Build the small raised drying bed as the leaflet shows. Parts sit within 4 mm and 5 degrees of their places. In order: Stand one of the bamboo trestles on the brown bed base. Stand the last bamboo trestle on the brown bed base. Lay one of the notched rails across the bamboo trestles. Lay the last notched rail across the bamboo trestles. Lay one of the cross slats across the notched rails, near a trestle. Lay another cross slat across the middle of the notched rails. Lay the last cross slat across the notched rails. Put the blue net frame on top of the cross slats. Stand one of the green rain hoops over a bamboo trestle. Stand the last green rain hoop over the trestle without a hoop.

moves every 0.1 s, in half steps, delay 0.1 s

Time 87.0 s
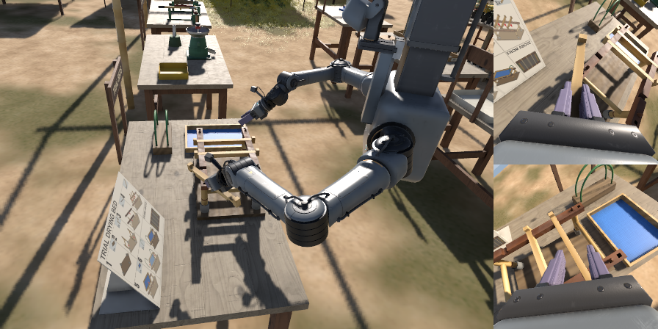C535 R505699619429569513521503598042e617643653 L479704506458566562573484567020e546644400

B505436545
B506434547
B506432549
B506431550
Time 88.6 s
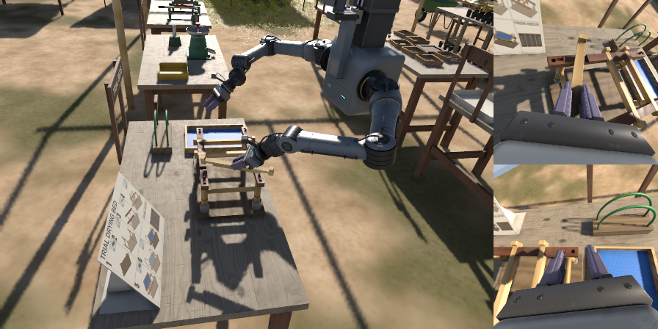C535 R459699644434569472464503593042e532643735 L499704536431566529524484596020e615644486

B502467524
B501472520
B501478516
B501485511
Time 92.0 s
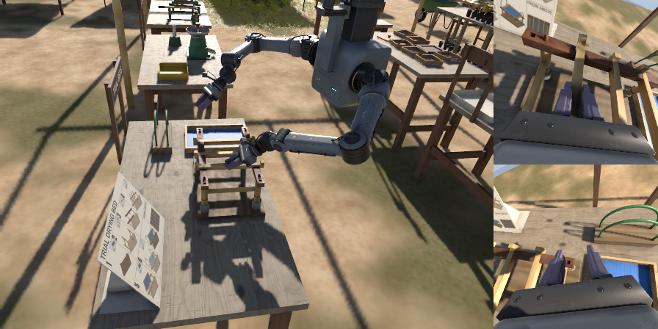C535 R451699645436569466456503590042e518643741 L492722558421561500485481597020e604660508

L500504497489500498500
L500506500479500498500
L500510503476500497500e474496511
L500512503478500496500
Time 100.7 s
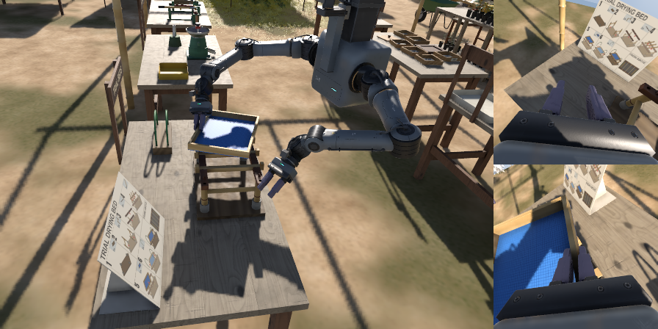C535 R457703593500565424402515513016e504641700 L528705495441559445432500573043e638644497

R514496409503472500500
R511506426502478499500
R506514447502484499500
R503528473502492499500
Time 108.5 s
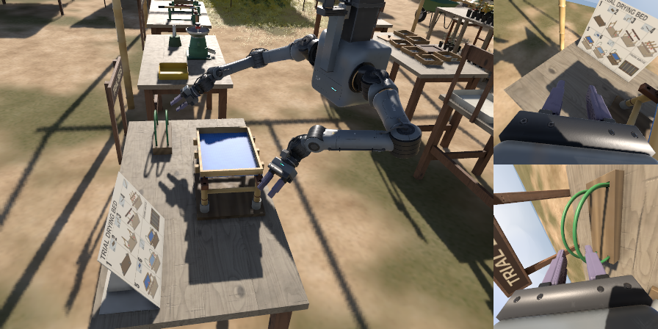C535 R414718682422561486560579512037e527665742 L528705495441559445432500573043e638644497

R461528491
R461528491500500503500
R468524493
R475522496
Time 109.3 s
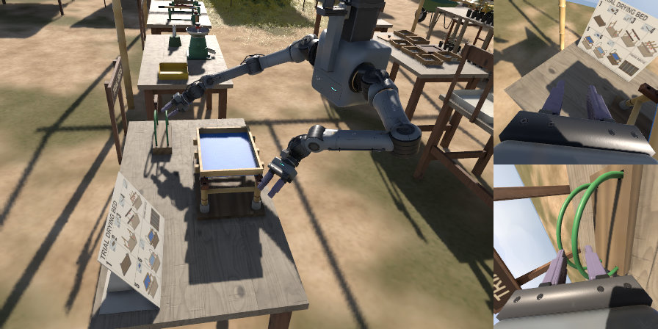C535 R401728680421560485559580511037e520670727 L528705495441559445432500573043e638644497

hold
R500498503500500500464
hold
hold
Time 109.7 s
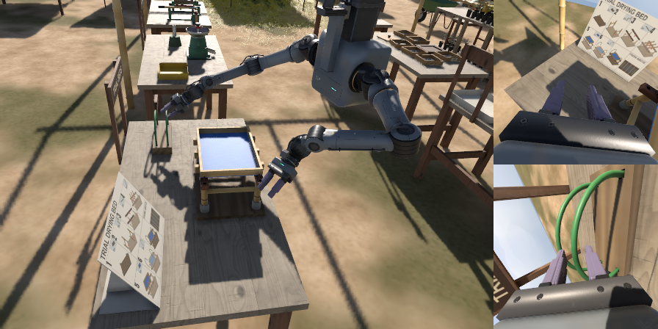C535 R400729680421560486559580511037e520670727 L528705495441559445432500573043e638644497

hold
hold
hold
hold
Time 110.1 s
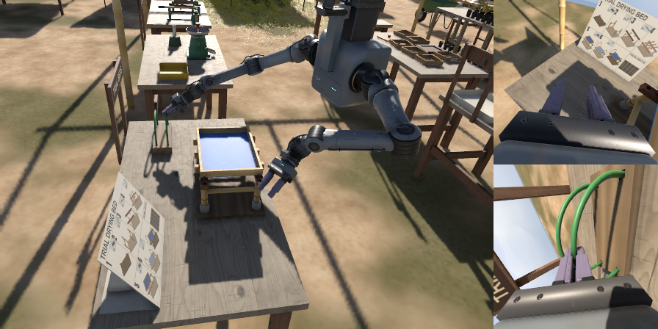C535 R400728680421560486559580511009e520670727 L528705495441559445432500573043e638644497

hold
R500480500
R500456500
R498434501
R499420498
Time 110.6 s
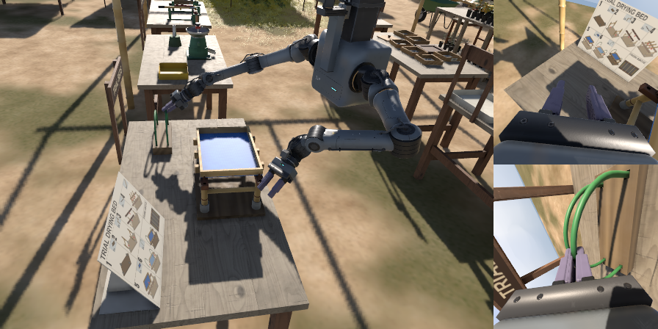C535 R400722680421560486559580511009e520668728 L528705495441559445432500573043e638644497

R500408497
R503402490500498500500e489462515
R510410466500494500500
R519426437498488501500
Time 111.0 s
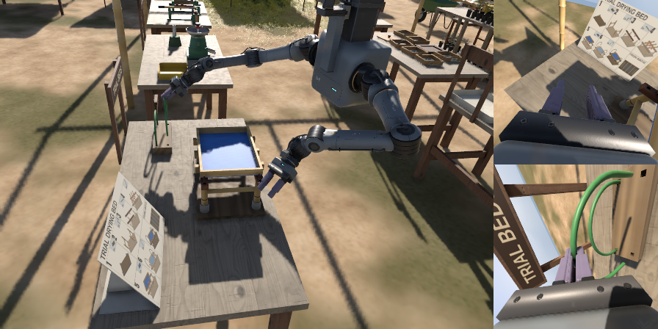C535 R401702678421560485558580512009e519661733 L528705495441559445432500573043e638644497

R529448413500482503500
R533464402498480504500
R534472400498478504500
R533470398498478504500
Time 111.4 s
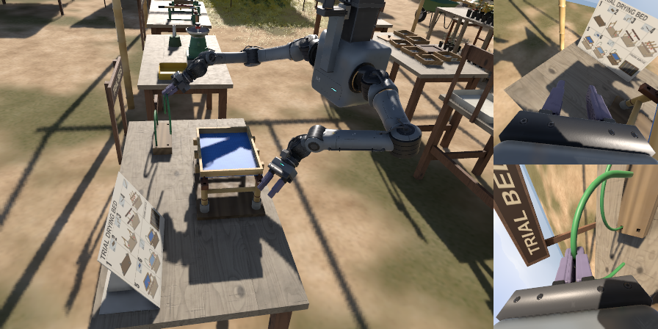C535 R407691658423558474555582519009e517659730 L528705495441559445432500573043e638644497

R534470400499478506500
R534470400501478504500
R534472400500478503500
R534470400498478504500
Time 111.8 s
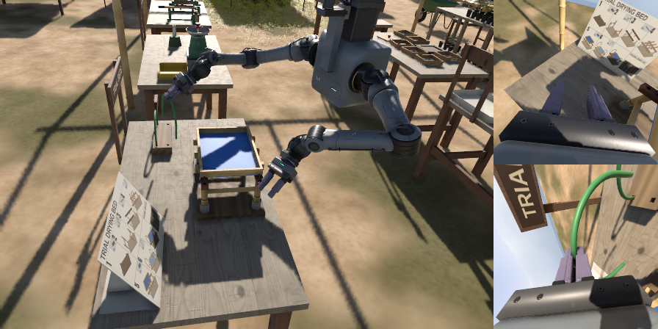C535 R415684636426555461548583527009e514660723 L528705495441559445432500573043e638644497

R535472401498478504500e485494459
R535470401498478504500e484488457
R534468400498478504500
R535470401498478504500
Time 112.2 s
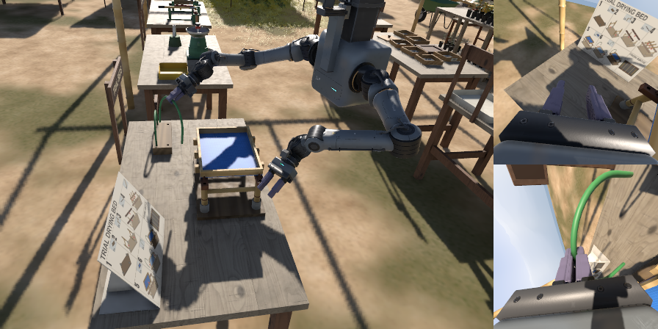C535 R422677614432552448540585534009e510658714 L528705495441559445432500573043e638644497

R537470400498478504500
R537470400498478504500
R537472400500478503500
R535470401501480504500
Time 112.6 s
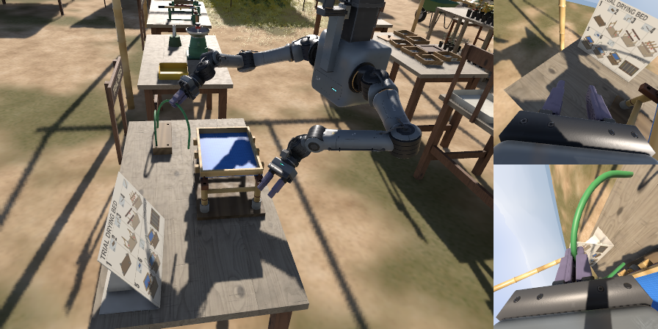C535 R430671591441550436531587539009e508657701 L528705495441559445432500573043e638644497

R535470401499480506500
R538470402498478504500
R539472403498478504500
R543474405500478503500
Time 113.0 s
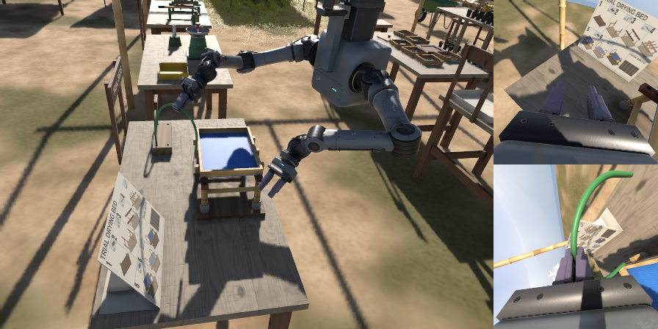C535 R439664569450548427522588543009e506652686 L528705495441559445432500573043e638644497

R552482408501476502500
R566488413503472500500
R577498422504470499500
R587508433506470498500
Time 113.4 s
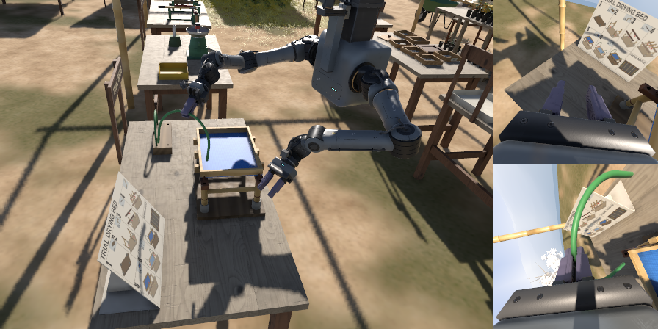C535 R452661549465548419512587547009e508647672 L528705495441559445432500573043e638644497

R594516445507470495500
R599524453507470495500
R602528461508468494500
R603530465510468493500
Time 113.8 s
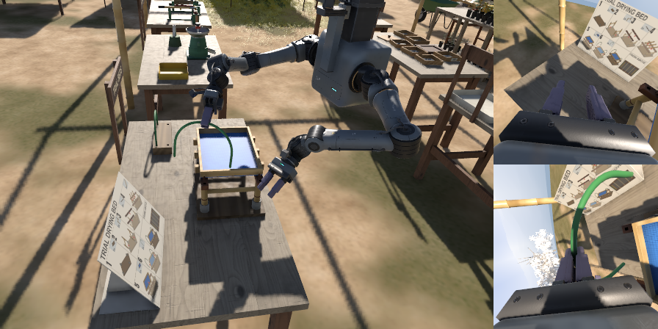C535 R476666536489554416502584554009e511646661 L528705495441559445432500573043e638644497

R599528466509470496500
R593528468509472496500
R576530475507478495500
R553532484505484497500
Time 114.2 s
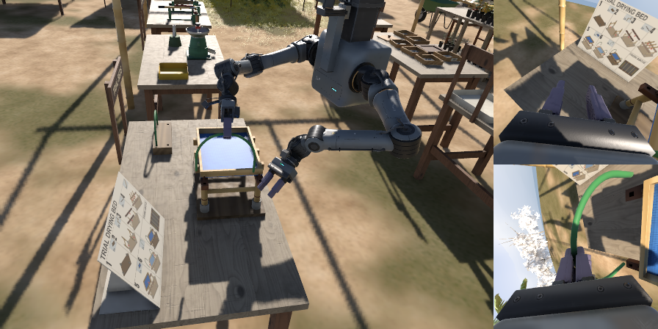C535 R494671530506559419493581559009e514645655 L528705495441559445432500573043e638644497

R529538492503490498500
R510538497
R500526500
R498508501
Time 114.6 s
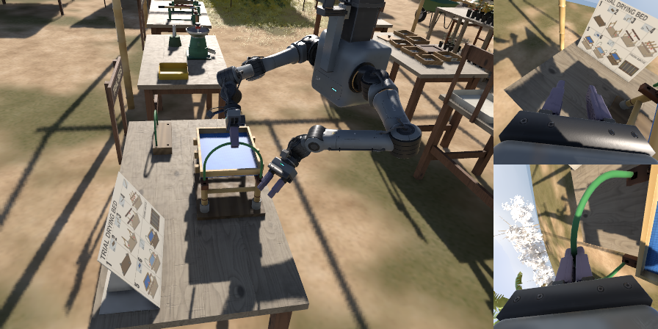C535 R500679528512560421491580560009e516648652 L528705495441559445432500573043e638644497

hold
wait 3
R501508502
R502516503497498500500
R501518502
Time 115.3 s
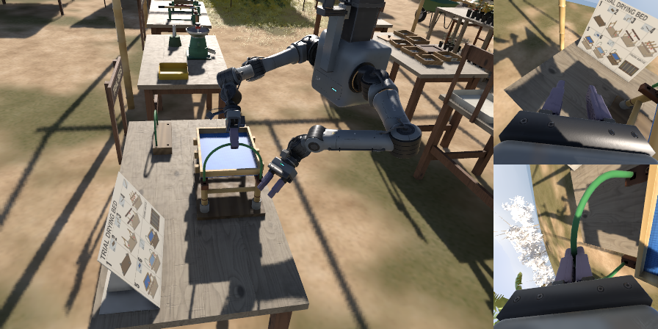C535 R500681529512560421491580559009e516650653 L528705495441559445432500573043e638644497

R500516500
R502516499
R500516500
hold
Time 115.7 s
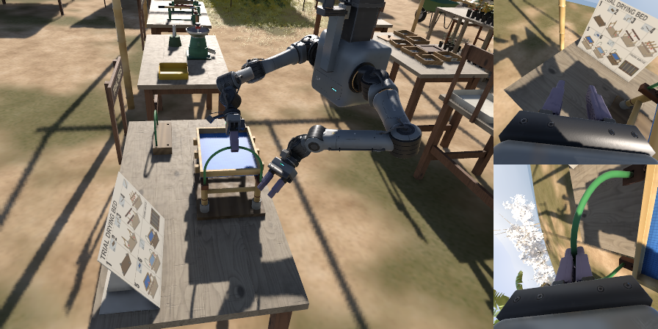C535 R500684529513559420491581558009e517651653 L528705495441559445432500573043e638644497

hold
hold
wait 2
R500498497
hold
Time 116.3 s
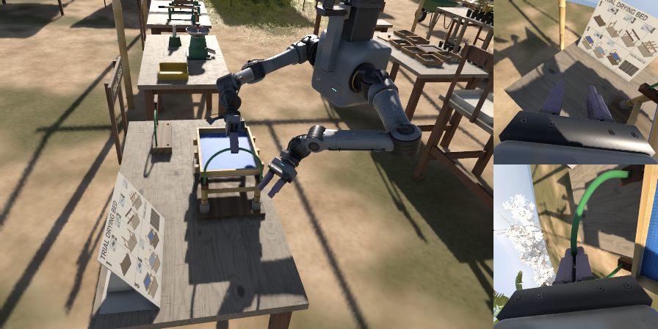C535 R500685529513559420491581559009e517652653 L528705495441559445432500573043e638644497

hold
hold
R500504503
R499508506
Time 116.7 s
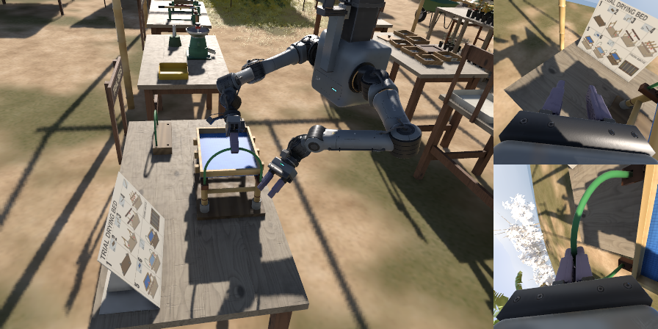C535 R500685529513559421491581559009e517651653 L528705495441559445432500573043e638644497

R498510504
R498510501500500500527
hold
hold
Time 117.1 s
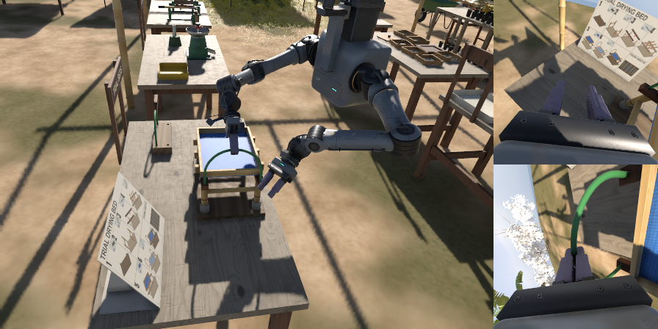C535 R500687529513559420491581558009e517653654 L528705495441559445432500573043e638644497

hold
hold
hold
R500498503
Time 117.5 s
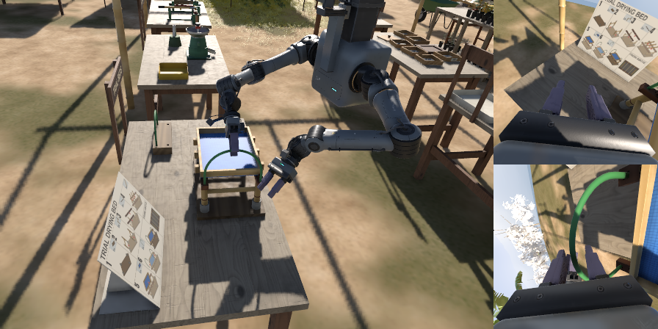C535 R500687529513559420491581558036e517653654 L528705495441559445432500573043e638644497

R497488517
R494478533
R493468545
R492462550
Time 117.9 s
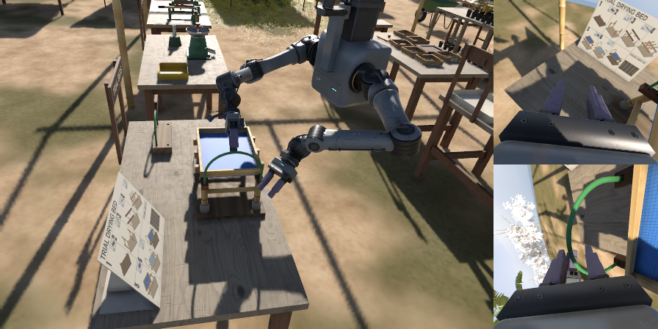C535 R499683536513559420491581558036e514653660 L528705495441559445432500573043e638644497

R493466545
R494474533
R498486518
hold
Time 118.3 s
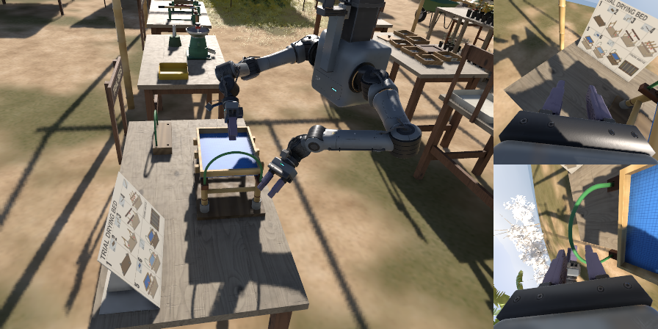C535 R497677543513559420491581558036e511653667 L528705495441559445432500573043e638644497

hold
hold
R501496487507500500500
R503496473514500502500
R507504458514500502500
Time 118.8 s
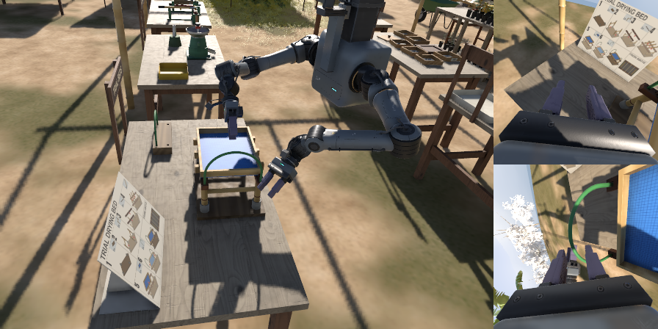C535 R497677542513561422491579560036e511651665 L528705495441559445432500573043e638644497

R507520451511500502500
R509530454507500503500
R508532460
R505528469
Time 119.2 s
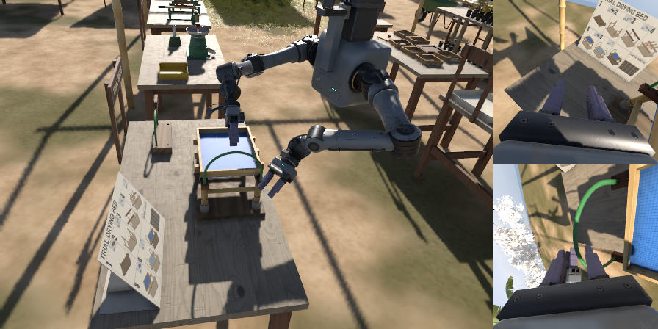C535 R499681531512567427489574567036e517644649 L528705495441559445432500573043e638644497

R503522476
R502520479
R503518480
R503510488
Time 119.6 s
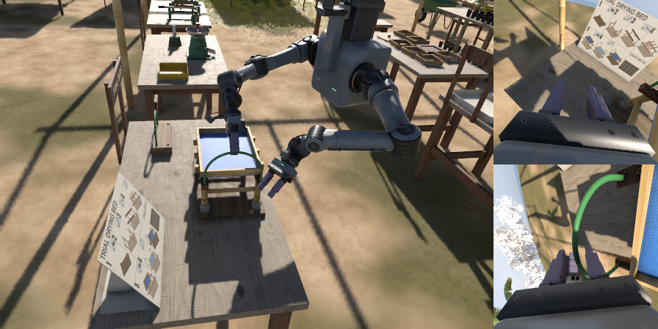C535 R500686527512567427489574567036e520644645 L528705495441559445432500573043e638644497

hold
hold
R500502500500500500464
hold
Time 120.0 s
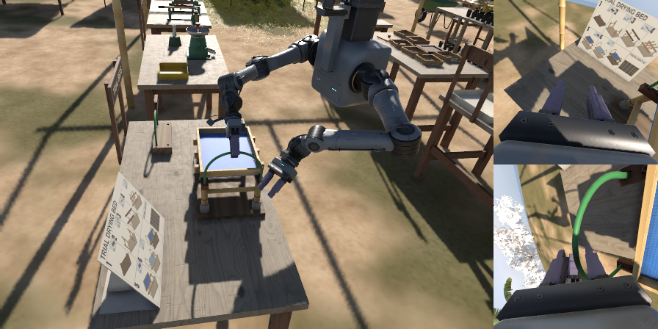C535 R500687525512567427489574567036e521644644 L528705495441559445432500573043e638644497

R500500500
hold
hold
hold
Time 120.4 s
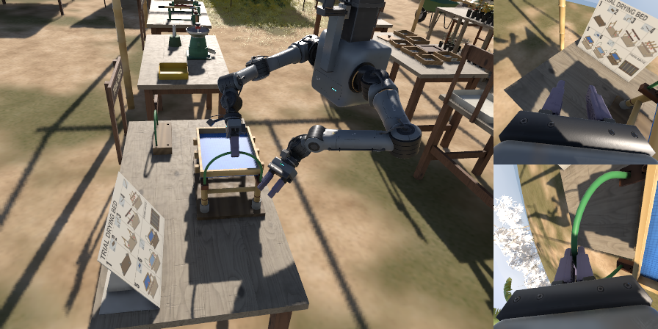C535 R500687525512567427489574567010e521644644 L528705495441559445432500573043e638644497

hold
R499496506494500499500
R498492514489500498500
R496492518488500497500
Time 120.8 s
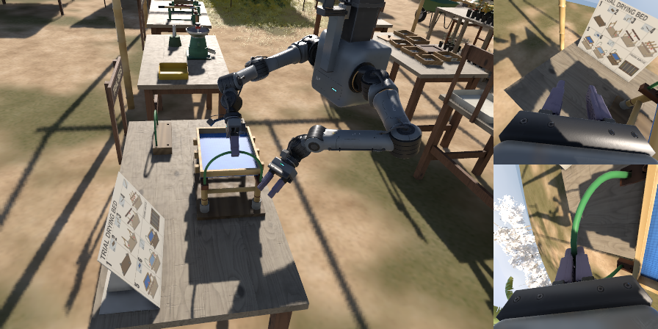C535 R500687526512565425490576565009e520645645 L528705494441559445432500573043e638644497

R496492515489500498500
R499494508
R500498503497500500500
hold
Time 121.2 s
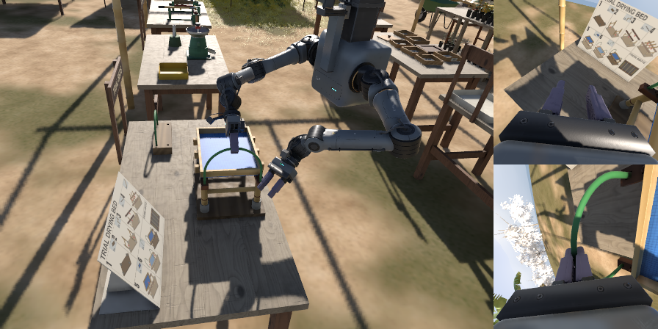C535 R500685529513560421490580560009e517651652 L528705495441559445432500573043e638644497

R500500500
R500500500
R500504503
R499508506
R501510504
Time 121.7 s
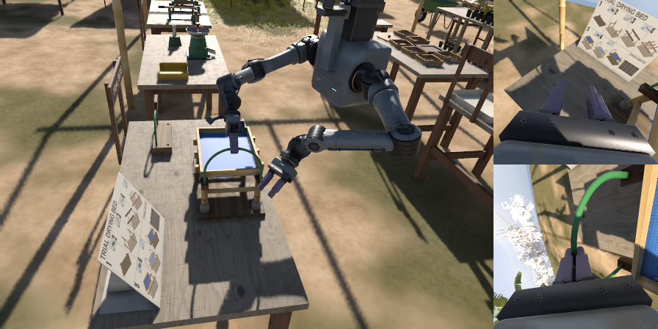C535 R499686529513560421491580559009e517652653 L528705495441559445432500573043e638644497

R500510503500500500527
R498508501
hold
R500504500
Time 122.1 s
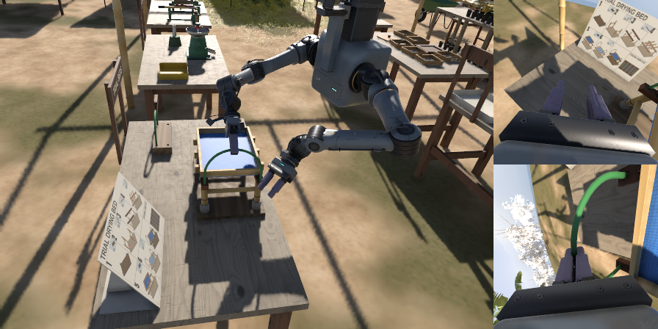C535 R499687529513559421491580559009e517652654 L528705495441559445432500573043e638644497

hold
hold
R500496503
R497488517
